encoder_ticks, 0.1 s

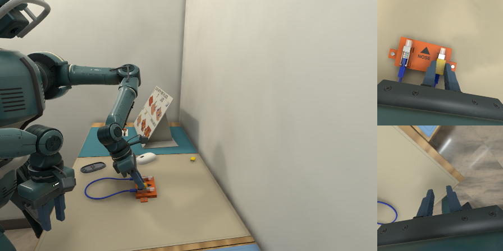R joints 92 63 -109 132 -101 76 88, 327 -228 91, 1 1 -100, -31 -95 -1, 28. L joints 94 11 -121 102 -120 71 120, 467 44 49, 44 15 -88, 31 -95 0, 18. Torso joints 397. Base. Camera 666 -695 508, -6 95 -30, 99 8 7
3098,2764,805,3549,899,2914,3052,28,3122,2176,670,3212,681,2860,3418,18,397,0,0,2048

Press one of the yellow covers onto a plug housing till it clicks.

3098,2764,805,3549,899,2914,3052,28,3117,2181,667,3212,673,2847,3410,0,397,0,0,2048
